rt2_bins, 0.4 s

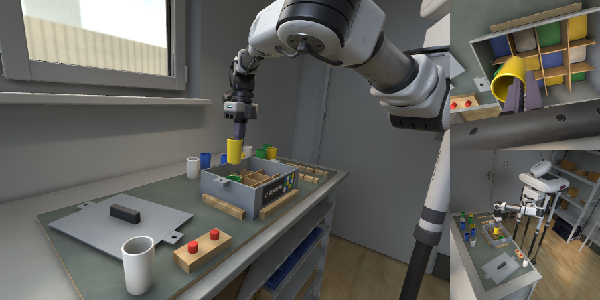R 667 -19 185, 2 4 -100, -29 -96 -4, 5. Base. Camera 423 621 315, 40 -89 -22, -91 -42 4

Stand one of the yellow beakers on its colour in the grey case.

0 99 124 121 128 128 128 255 128 128 128
